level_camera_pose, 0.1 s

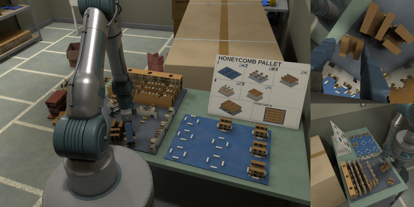R -165 820 927, 0 100 0, -15 0 99, 67. Base. Camera 872, -3 58 81, 100 5 0
R459705482500600500485500599067 B500500500

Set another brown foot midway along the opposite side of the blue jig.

R459708481500600500485500599067
